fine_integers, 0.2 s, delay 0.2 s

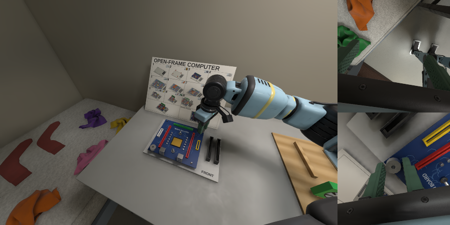R 528 -225 47, -1 1 -100, -54 84 1, 30. L 358 460 102, -1 0 -100, 0 -100 0, 110. Base. Camera 221 -14 442, 74 -13 -66, -17 -99 0
52826,-22463,4662,8795,-30101,-123,2980,35781,46015,10248,31383,-5,-113,11000,0,0,0

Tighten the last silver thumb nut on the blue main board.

52844,-22476,4685,8730,-30123,-123,1686,35788,46021,10245,31383,-5,-112,11000,7,2,1
